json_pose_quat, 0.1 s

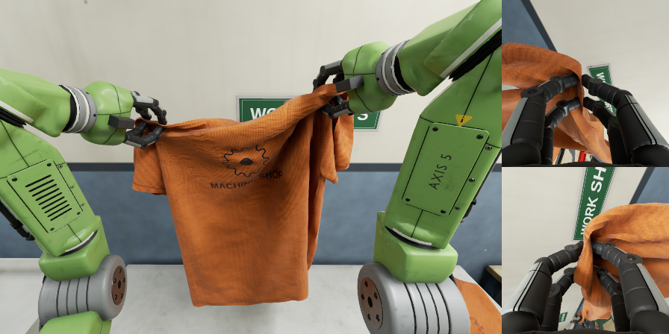R 579 -144 791, 92 24 -31, -25 -25 -94, 0, tips 19 -4 147, 18 11 147, -18 5 147, -18 -5 147. L 580 194 741, 92 -25 -31, 22 -33 92, 0, tips 18 -1 146, 18 -16 145, -18 -13 145, -18 2 147. Base. Head 0 26. Camera 127 0 857, 90 0 -44, 0 -100 0
{"right": {"position": [0.579, -0.144, 0.791], "rotation": [0.432, -0.681, 0.435, -0.400], "gripper": 0.000, "thumb": [0.019, -0.004, 0.147], "index": [0.018, 0.011, 0.147], "middle": [-0.018, 0.005, 0.147], "ring": [-0.018, -0.005, 0.147]}, "left": {"position": [0.580, 0.194, 0.741], "rotation": [0.416, 0.703, 0.402, 0.414], "gripper": 0.000, "thumb": [0.018, -0.001, 0.146], "index": [0.018, -0.016, 0.145], "middle": [-0.018, -0.013, 0.145], "ring": [-0.018, 0.002, 0.147]}, "base": [0.000, 0.000, 0.000], "head": [-0.001, 0.451]}

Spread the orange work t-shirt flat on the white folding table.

{"right": {"rotation": [0.432, -0.681, 0.435, -0.401], "thumb": [0.019, 0.029, 0.124], "index": [0.018, -0.035, 0.113], "middle": [-0.018, -0.038, 0.112], "ring": [-0.018, 0.040, 0.110]}, "left": {"thumb": [0.019, -0.031, 0.123], "index": [0.018, 0.027, 0.118], "middle": [-0.018, 0.030, 0.116], "ring": [-0.018, -0.040, 0.111]}, "head": [-0.001, 0.452]}
